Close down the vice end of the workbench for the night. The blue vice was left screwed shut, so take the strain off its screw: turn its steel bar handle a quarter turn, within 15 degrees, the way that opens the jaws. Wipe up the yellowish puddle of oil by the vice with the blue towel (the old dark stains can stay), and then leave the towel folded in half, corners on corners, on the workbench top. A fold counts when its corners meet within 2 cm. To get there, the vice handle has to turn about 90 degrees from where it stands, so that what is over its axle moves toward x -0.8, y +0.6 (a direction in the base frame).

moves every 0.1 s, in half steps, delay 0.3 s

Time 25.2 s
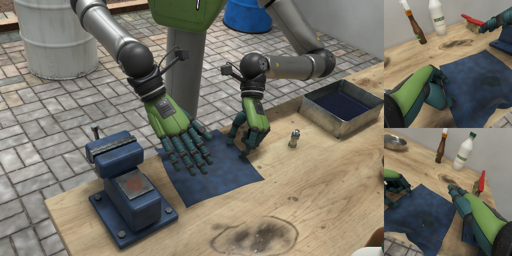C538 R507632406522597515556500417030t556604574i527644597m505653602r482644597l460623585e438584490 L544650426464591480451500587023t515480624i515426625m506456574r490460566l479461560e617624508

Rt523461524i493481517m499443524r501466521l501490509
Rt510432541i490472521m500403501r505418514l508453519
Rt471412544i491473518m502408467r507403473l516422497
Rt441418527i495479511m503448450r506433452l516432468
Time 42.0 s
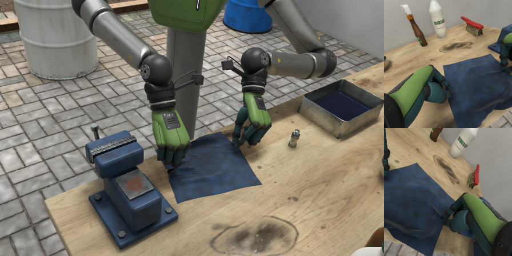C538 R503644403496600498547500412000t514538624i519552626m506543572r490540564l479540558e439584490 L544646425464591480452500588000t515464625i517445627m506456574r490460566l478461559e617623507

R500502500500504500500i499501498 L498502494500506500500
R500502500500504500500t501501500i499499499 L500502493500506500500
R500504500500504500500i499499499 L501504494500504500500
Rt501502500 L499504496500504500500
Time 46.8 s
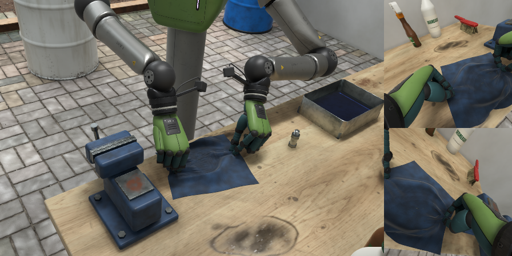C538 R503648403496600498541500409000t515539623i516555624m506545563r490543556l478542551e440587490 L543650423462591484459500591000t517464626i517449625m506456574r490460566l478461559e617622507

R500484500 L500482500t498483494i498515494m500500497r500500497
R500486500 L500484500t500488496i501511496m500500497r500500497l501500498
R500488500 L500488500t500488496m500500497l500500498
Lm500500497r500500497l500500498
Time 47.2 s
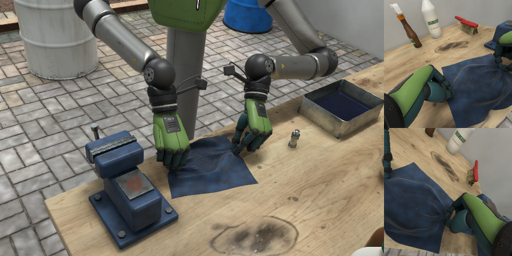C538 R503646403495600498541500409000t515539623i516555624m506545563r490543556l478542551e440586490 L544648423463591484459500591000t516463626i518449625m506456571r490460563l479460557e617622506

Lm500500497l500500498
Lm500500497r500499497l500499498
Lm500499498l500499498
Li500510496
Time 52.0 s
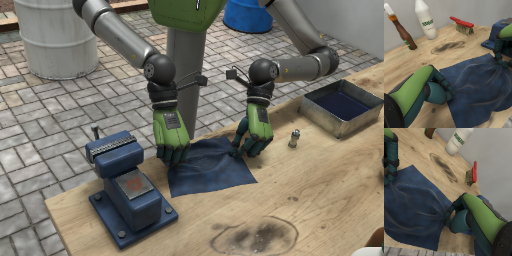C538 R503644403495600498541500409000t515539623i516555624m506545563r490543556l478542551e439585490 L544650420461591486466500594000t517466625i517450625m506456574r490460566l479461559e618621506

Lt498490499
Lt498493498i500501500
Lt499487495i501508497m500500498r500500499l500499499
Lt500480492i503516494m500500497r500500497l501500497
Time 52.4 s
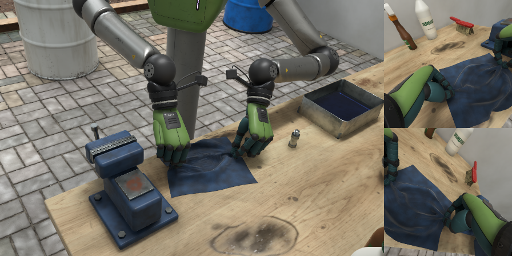C538 R503644404495600498541500409000t515539623i516555624m506545563r490543556l478542551e439585490 L544650420461591486466500594000t517464626i517449625m506456574r490460566l479461559e618621506

Lt500477491i503519492m500500497l501499497
Lm500500497r500500497
L500504500m500500497r500500497l501500498
Li500518492m500500497l500500498
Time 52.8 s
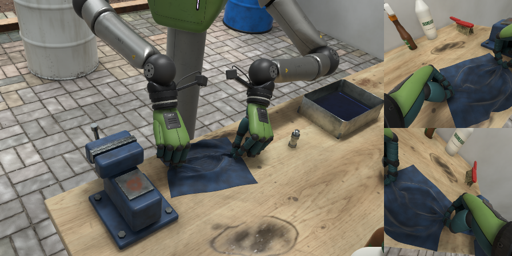C538 R503644403495600498541500409000t515539623i516555624m506545563r490543556l478542551e439585490 L544650420461591486466500594000t518462626i520449626m506456572r490460564l479461557e618621506

Lm500500497r500500497l500500498
Lm500500497r500500497l500500498
Lm500500497l500499498
Lm500500497r499499498l500499498
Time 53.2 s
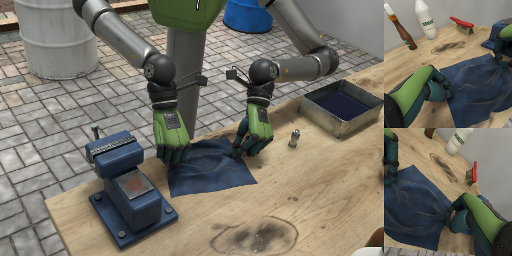C538 R503644403495600498541500409000t515539623i516555624m506545563r490543556l478542551e439585490 L544650420461591486466500594000t517462626i519449626m506456568r491460561l479460555e618621506

Lm500500497
Lm500499498r500499498l500499499
Lr500499499l500499499
Lm500499499
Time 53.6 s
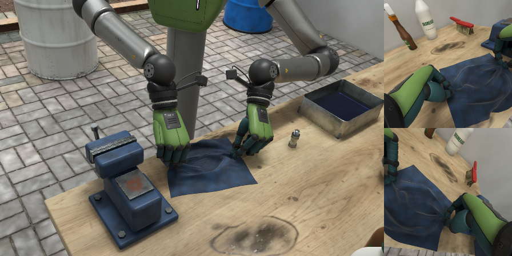C538 R503644403495600498541500409000t515539623i516555624m506545563r490543556l478542551e439585490 L544650420461591486466500594000t517462626i518449626m506456565r490460558l479459552e618621506

Lr500499499
Lr500499499
L501502502
L501498502r499499499
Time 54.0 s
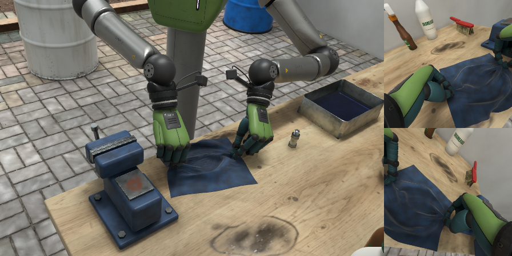C538 R503644403495600498541500409000t515539623i516555624m506545563r490543556l478542551e439585490 L544650420461591486466500594000t517462626i518449626m506455563r490459557l478458551e618621506

L500492500
L500486500t500480493i502516494e504490492
L500484500t499486495i500511496r500499500
L500484500t500487496i501509497
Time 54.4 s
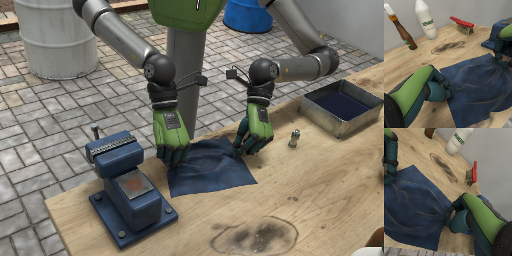C538 R503644403495600498541500409000t515539623i516555624m506545563r490543556l478542551e439585490 L544650420462591486466500594000t517462626i518449626m506455562r490458556l478458551e618621506

L502488499t500487496m500500501
L502494499
L500498500
Lr500500501
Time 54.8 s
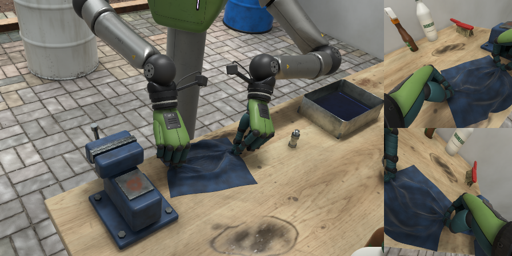C538 R503644403495600498541500409000t515539623i516555624m506545563r490543556l478542551e439585490 L544646420462591486466500594000t516462626i517449626m506455562r490457556l478458551e618619505

hold
Lt500488496i501508497l500500501
Lt499494498i500502499m500501503r500501502l501501502
Lt499505499i499490501m500500506r500503504l501501503
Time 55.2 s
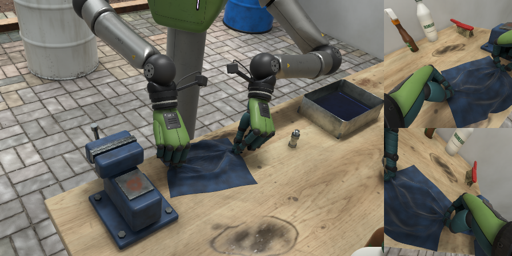C538 R503644403495600498541500409000t515539623i516555624m506545563r490543556l478542551e439585490 L544646420462591486466500594000t516462626i517449626m506455563r490457556l478458551e619619504

Lt499512499i498482500m500502508r500502507l501502506
Lt499513499i498480500m500501508r500501504l500501504
Lt500509499i499487498r500500502
Li500495499r500500502l500500502
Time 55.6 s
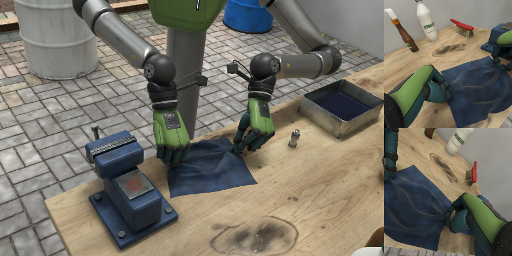C538 R503644403495600498541500409000t515539623i516555624m506545563r490543556l478542551e439585490 L544646420462591486466500594000t515464625i516447626m506455568r490459560l479459554e619619504

hold
Lr500500502
L500500497r500500502l500500501
L500498497
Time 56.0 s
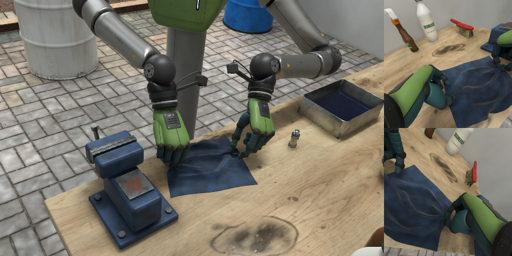C538 R503644403495600498541500409000t515539623i516555624m506545563r490543556l478542551e439585490 L544646420462591486466500594016t515475624i515431625m506457574r490459564l478460558e619619504

hold
hold
L500500497
hold
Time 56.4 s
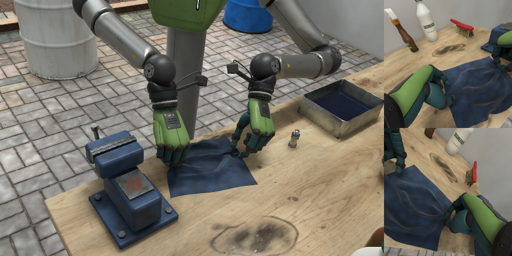C538 R503644403495600498541500409000t515539623i516555624m506545563r490543556l478542551e439585490 L544646419462591486466500594017t515475624i515431625m506457574r490459566l478461559e618619504

L500500497
L502500496
L501504494500502500500
L501506494
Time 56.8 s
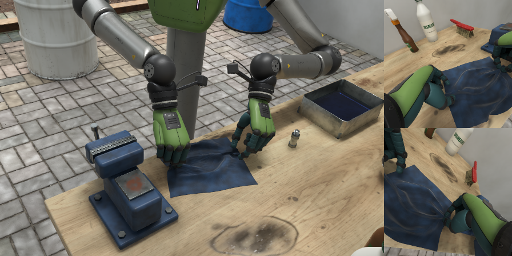C538 R503644403495600498541500409000t515539623i516555624m506545563r490543556l478542551e439585490 L544646419462591486466500594017t515475624i515431625m506457574r490459566l478461559e618619504

L501506494500502500500
L500508497
L502510499
L500512500
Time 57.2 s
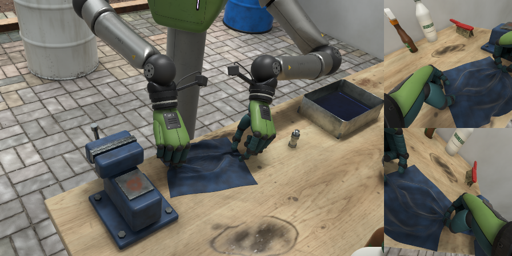C538 R503644403495600498541500409000t515539623i516555624m506545563r490543556l478542551e439585490 L544647418462591487467500594017t515475624i515431625m506457574r490459566l478461559e618619504

L500512500
L500512500
L500510500
L500506500
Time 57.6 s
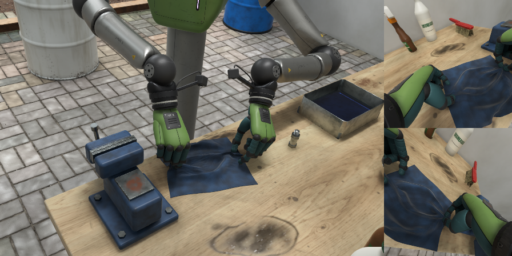C538 R503644403495600498541500409000t515539623i516555624m506545563r490543556l478542551e439585490 L544649418461591487467500594017t515475624i515431625m506457574r490459566l478461559e618619504

hold
Lt500500501
Lt500496499i500505499r500500499
Lt500489498i501511498m500500497r500500497l501500498
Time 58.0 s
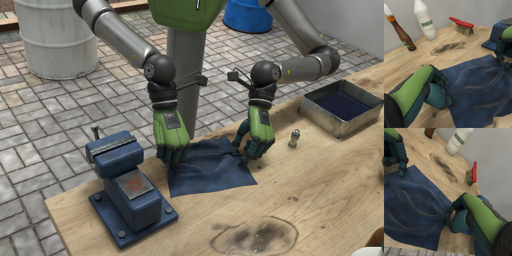C538 R503644403495600498541500409000t515539623i516555624m506545563r490543556l478542551e439585490 L544650418461591487467500594016t515475624i515431625m506457574r490459566l478461559e618620505

hold
L500502497t501487497i502512497m500500497r500500497l501499497
L501502494t501488497i502510497m500500497r500500497
L501500494i501508497m500500497l501500498
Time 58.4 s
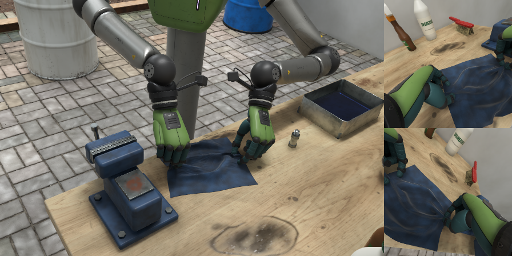C538 R503644403495600498541500409000t515539623i516555624m506545563r490543556l478542551e439585490 L544650418461591487467500594007t516470623i516438624m506457572r490459564l479460558e618620505

L501500494t500498500i500501500m500500497r500500497l500500498
L502500493t499502501i499498501m500500497l500500498
L502500493m500500497r500500497l500500498
L502500493t499501501i499500501m500500497l500499498
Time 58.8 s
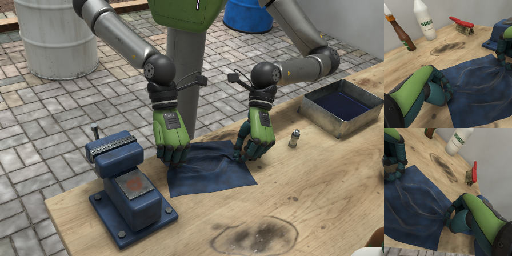C538 R503644403495600498541500409000t515539623i516555624m506545563r490543556l478542551e439585490 L544651417461591487467500594000t516461621i517445622m507457569r490459561l479460555e618620504

L502500493r500499498
L502500493t500498500i500501500m500499498l500499499
L502502493t500495499i501504499r500499499l500499499
Lt500497500i500502500r499499499
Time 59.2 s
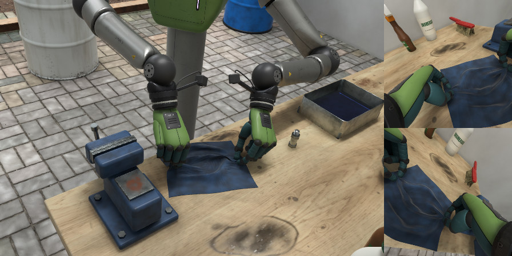C538 R503644403495600498541500409000t515539623i516555624m506545563r490543556l478542551e439585490 L545651415461591487467500594000t516463623i516444623m507456565r490460558l479459553e617620504

hold
Lt499496499i500503499r500499499
L500500500t500493498i501506498r500499499
L500496500t500492497i501508497m500499499l500500499
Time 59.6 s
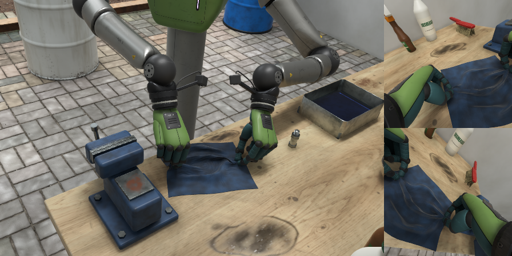C538 R503644403495600498541500409000t515539623i516555624m506545563r490543556l478542551e439585490 L545650414461591487467500594000t516461623i517446624m507455564r490458557l478458552e617620503

L500490500t500493498i501506498
L500484500t500497499i501503499
L500482500
L500486500i500503499m500501501
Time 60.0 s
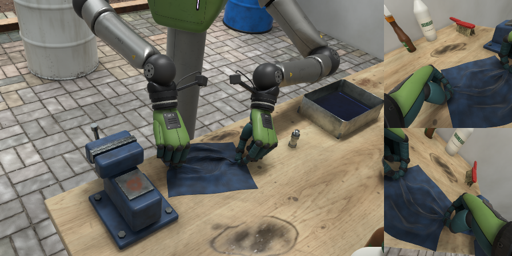C538 R503644403495600498541500409000t515539623i516555624m506545563r490543556l478542551e439585490 L545650414461591487467500594000t516461623i517446624m507455563r490457556l478458551e617620503

L500490500l501500501
L500494500
hold
hold
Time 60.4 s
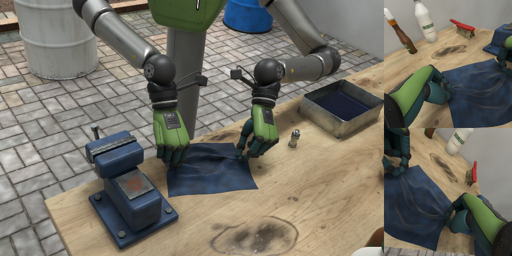C538 R503644403495600498541500409000t515539623i516555624m506545563r490543556l478542551e439585490 L545647414461591487467500594000t516461623i517446624m507455563r490457556l478458551e617619502

hold
R499498498500498500500e499492498 L499498506499498498500
R499496498499494498500 L494496512498494497500
R498494497500492497500 L488494521495488494500
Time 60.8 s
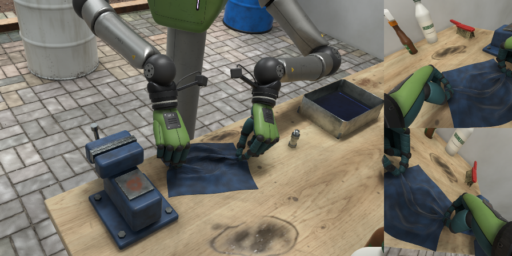C538 R503644403495600498541500409000t515539623i516555624m506545563r490543556l478542551e439585490 L545646414461591487467500594000t516461623i516446624m507456564r490457556l478458551e617619502

R495492496502490496500 L484492529494484492500
R495490496499488496500 L484492532493482490500
R495490496499488496500 L484490532493482490500
R496492498501486494500 L482490533493482490500t500495499i501505499
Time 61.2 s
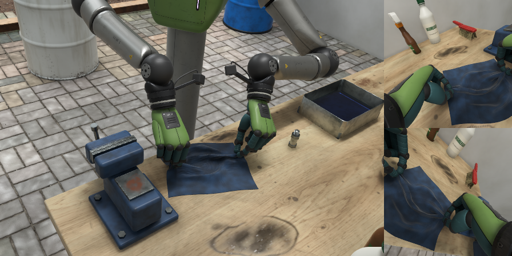C538 R503643403497600498545500411000t515539623i516555624m506545563r490543556l478542551e439584490 L544645417466592482461503592000t516461623i516446624m507456564r490457556l478458551e616620502

R496490498501486494500 L484490532494480492500t500497499i501503499e472520489
R493490500499488496500 L483488530496480491500
R492488503498488494500 L483486530493482488500t500496499i501504499
R487482510498492491500 L480482530490488483500t499495499i500505499
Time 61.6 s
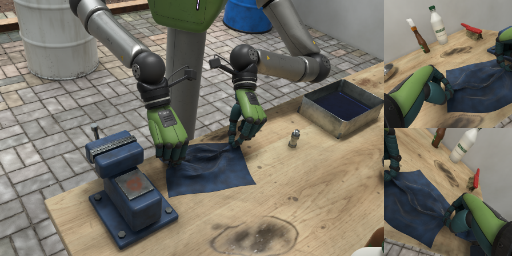C538 R502641402501600498554498416000t516539623i516555624m506545563r490543556l478542551e437585490 L541643424475593473449511586000t516461623i517446624m507456564r490457556l478458551e611625502

R483474518498498487500 L478478531486494478500t500493498i501507498
R480470523495500486500 L477474530485496476500t500494498i501505498m500499499l500500499
R478470527495500486500 L477472530485496476500i501506498
R478472527495498484500 L474472529485498476500i500505498e457512480
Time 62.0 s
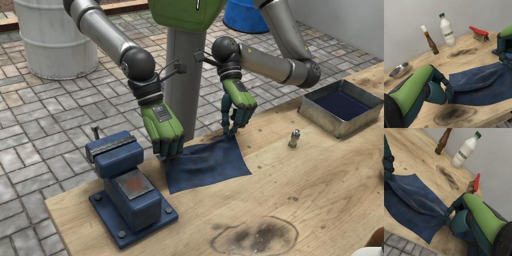C538 R500638404506600497559494420000t516539623i516555624m506545563r490543556l478542551e433585491 L537639431489593465442523578000t516461624i517446624m507456564r490457556l478458551e604629499

R476474528495498484500e441500524 L472474529485498476500t500493498i501507498e430552520
R474474529495498486500t501512496e442500526 L473476530485496476500t500491497i501508497e413572547
R472474533496498488500e446504528 L475478534486492478500t501490496i502510496e419560548
R472478533495498486500e447508532 L472480533484492479500t501488496i502512496e428542537
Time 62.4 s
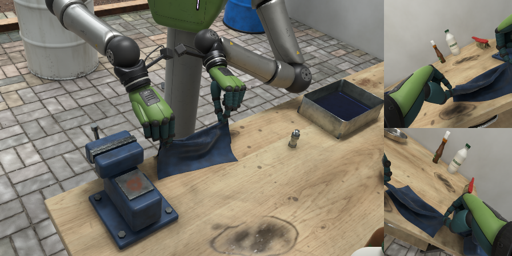C538 R496631409517598493558484420000t516540623i516555624m506545563r490543556l478542551e419586496 L532633437506588454447542573000t516461623i516446624m507455563r490457556l478458551e596632494

R470482533495498486500i502488495 L468484534483494478500t501486495i502513495e438532531
R468486534496498488500 L466490535484494479500t501485494i502514494e448524527
R469492536496498488500i502487495 L468496537486494481500t501487495i502512495e456520525
R469502536497498490500 L469504536485496484500t501488496i502510496e462520533
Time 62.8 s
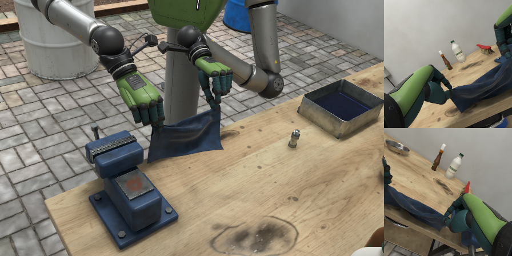C538 R490626416527596489557475422000t516540623i516555624m506545563r490543556l478542551e407587502 L527628443522581445451558566000t516461624i517447625m507455563r490457556l478458551e578644503

R468510534497500492500t501512495 L468510534488496487500t500494498i501505498e465520544
R476510525498500494500t501513495 L475510526491498492500e473516538
R486508518 L485508516495498494500l500500501e483510528
R494504509 L493504508m500501501e492506516
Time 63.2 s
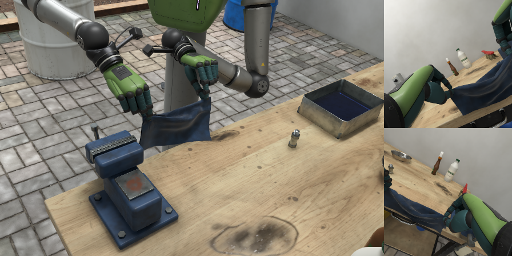C538 R483625423534593486556468424000t516540623i516555624m506545563r490543556l478542551e396590510 L520627451535570438458571557000t516461624i517447625m507455563r490457556l478458551e568649510

hold
hold
hold
hold
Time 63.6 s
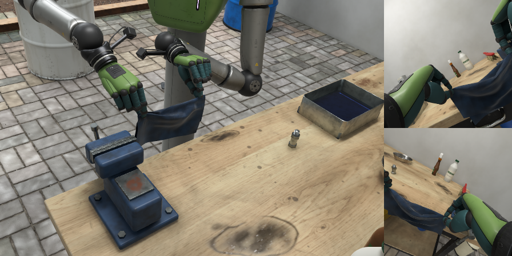C538 R480626427536592485555466424000t516540623i516555624m506545563r490543556l478542551e392591514 L517628454538567436461574554000t516461624i517446625m507455563r490457556l478458551e564652516

hold
hold
hold
hold
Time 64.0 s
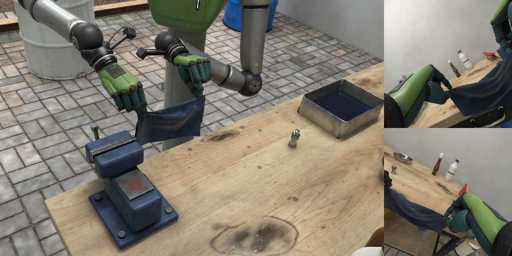C538 R480626427536592486555466424000t516540623i516555624m506545563r490543556l478542551e392591514 L517628454538567436460574554000t516461624i517446625m507456564r490457556l478458551e564652516

hold
hold
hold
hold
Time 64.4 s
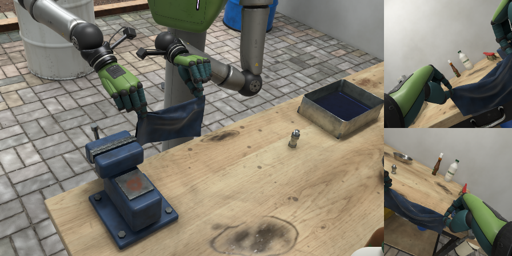C538 R480626427536592486555466424000t516540623i516555624m506545563r490543556l478542551e392591514 L517628454538567436460574554000t516461624i517446625m507456564r490457556l478458551e564652516

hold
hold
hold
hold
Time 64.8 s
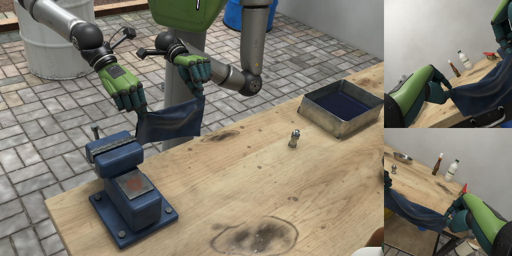C538 R480626427536592486555466424000t516540623i516555624m506545563r490543556l478542551e392591514 L517628454538567436460574554000t516461624i517446625m507456564r490457556l478458551e564652516

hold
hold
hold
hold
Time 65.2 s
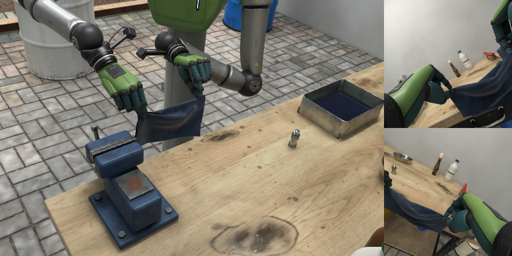C538 R480626427536592486555466424000t516540623i516555624m506545563r490543556l478542551e392591514 L517628454538567436460574554000t516461624i517446625m507456564r490457556l478458551e564652516

R504508495500500503500 L504510495e504502509
R507520490501500504500 L509520488501500502500e507506522
R516534481503500508500 L514532479502500503500e511508532
R522542473504502512500 L518542474505500504500e518504524
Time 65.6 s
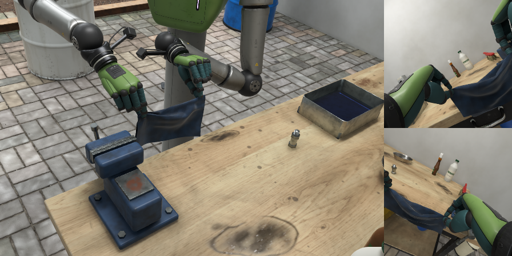C538 R480626427536592486555466424000t516540623i516555624m506545563r490543556l478542551e392591514 L517628454538567436460574554000t516461624i517446625m507456564r490457556l478458551e564652516

R530542467502504513500 L528540467510502507500e520502520
R534536462501504514500 L534534459514502512500e514504529
R537528460499504516500 L538526457515502516500t500492498i501507498e511502522
R540522457499502516500 L539520456516504518500t500490497i501509497
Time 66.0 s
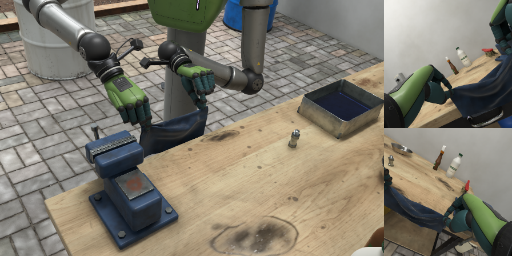C538 R484634422530595487557472423000t516540623i516555624m506545563r490543556l478542551e397592510 L521636449536570439459571557000t516461624i517446625m507456564r490457556l478458551e566653521

R539516456497502512500 L541514454517504520500t500489496i501511496m500499499l501500500
R538512457493502508500 L538510454518504521500t501486495i502513495
R532512459491504504500 L536508455517504522500t501485494i503514494
R533512460490502503500 L536508455517504522500t501484494i503515494
